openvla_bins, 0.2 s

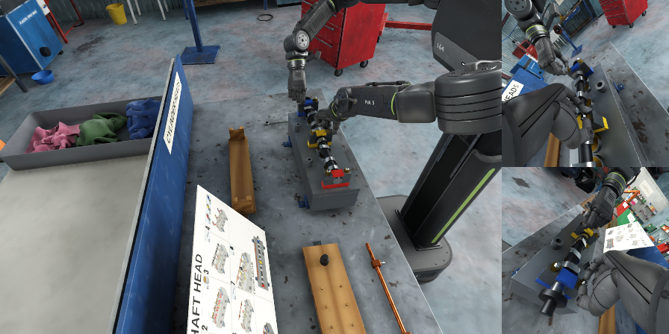R 182 -239 1013, 9 68 73, -3 73 -68, 3, tips 14 27 90, 16 50 90, 6 37 60, -8 33 53, -18 33 48. L 254 -117 894, 11 69 72, 38 64 -67, 2, tips 12 -29 90, 15 -50 91, 6 -37 56, -8 -33 51, -17 -33 46. Base. Camera 773, -9 -68 -73

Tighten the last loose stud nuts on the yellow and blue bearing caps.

128 127 128 127 122 122 20 128 126 128 128 130 128 128 128 128 128 128 128 128 128 128 128 127 129 133 154 156 0 126 136 134 126 121 134 128 128 127 128 128 128 128 128 128 128 128 128
